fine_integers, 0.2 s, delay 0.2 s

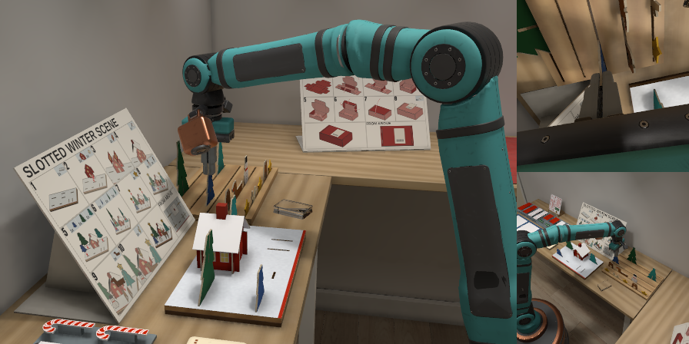R 749 -144 117, 0 0 -100, -97 -23 0, 3. Base. Camera 104 933 548, 41 -85 -33, -90 -43 0
74918,-14433,11693,-24599,19490,-11,261,0,0,0

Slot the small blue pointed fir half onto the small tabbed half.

70664,-9485,19832,-22204,22197,-13,11,-12,15,-1
